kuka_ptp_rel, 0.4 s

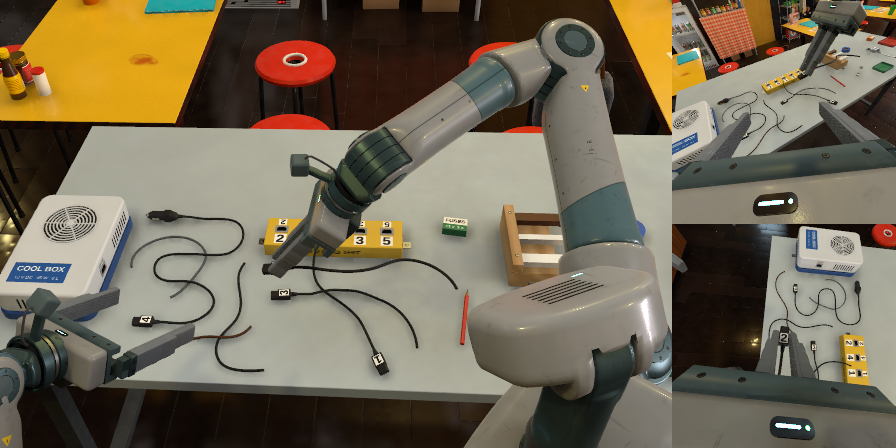R joints 126 48 -109 132 -95 59 57, 557 -138 1035, 49 31 -81, 52 -85 -1, 19. L joints 59 31 -23 107 -83 85 -18, 608 77 1073, 12 -87 -48, -99 -15 2, 128. Torso joints 594. Camera -10 384 1836, 47 -55 -69, -77 -63 -3

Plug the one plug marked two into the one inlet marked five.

R: PTP_REL {A1 2.23, A2 -1.49, A3 -3.17, A4 -7.33, A5 10.50, A6 8.64, A7 0.94}
R: GRIP(0.5)
L: PTP_REL {A1 0.08, A2 -0.02, A3 -0.02, A4 0.00, A5 0.00, A6 0.02, A7 0.07}
